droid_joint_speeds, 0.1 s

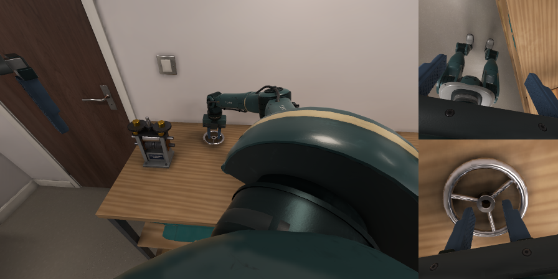R joints 58 68 -76 54 -90 69 43, 433 -604 31, 1 0 -100, -86 -52 -1, 39. L joints 129 9 -90 88 -52 97 -98, 351 -32 445, 0 0 -100, 0 -100 0, 110. Torso joints 497. Base. Head -54 41. Camera 78 -68 572, 44 -61 -66, -81 -58 0

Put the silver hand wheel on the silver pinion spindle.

[-0.08, -0.07, -0.01, -0.12, 0.04, -0.09, -0.06, 0.65, 0.00, 0.00, 0.00, 0.00, 0.00, 0.00, 0.01, 0.00, 0.000, 0.000, 0.000, 0.00, 0.00, 0.00]
